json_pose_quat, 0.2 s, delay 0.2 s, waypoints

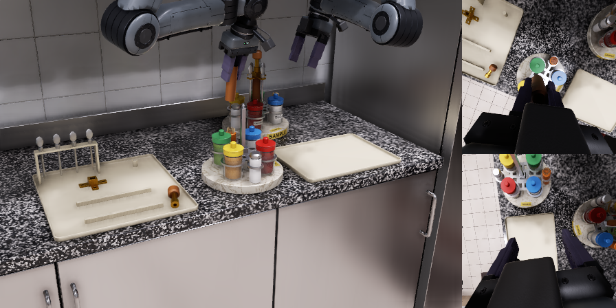R 269 -165 1147, -3 37 -93, 100 9 0, 80. L 233 88 1140, 29 11 -95, 24 -97 -4, 27. Base. Camera -1056 720 1522, 83 -41 -39, -44 -90 1
{"right": {"position": [0.269, -0.165, 1.147], "rotation": [0.138, -0.663, -0.724, -0.128], "gripper": 0.080}, "left": {"position": [0.233, 0.088, 1.140], "rotation": [0.036, -0.981, -0.118, -0.150], "gripper": 0.027}, "base": [0.000, 0.000, 0.000]}

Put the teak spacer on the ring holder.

{"left": {"position": [0.210, 0.062, 1.141], "rotation": [0.019, -0.983, -0.129, -0.131], "gripper": 0.019}}
